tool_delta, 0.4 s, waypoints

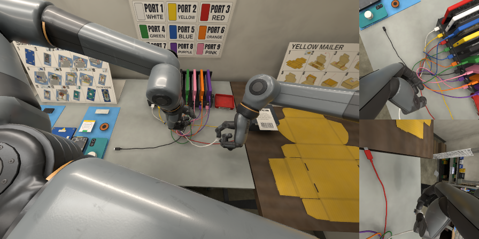R 142 459 203, -68 73 7, 30 37 -88, 0, tips 16 34 107, 25 56 109, 6 45 63, -14 43 56. L 37 417 270, 74 64 21, 64 -76 8, 15, tips 17 -31 123, 25 -63 124, 6 -63 125, -13 -40 67. Base. Head 18 58. Camera 577, 0 84 54, 100 0 0

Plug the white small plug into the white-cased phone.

R498458508489479449500t503508496i499491495m500500500r500500500 L500500500500500500501t501500500i500500500m500499500r500500500 B500500500 E500500
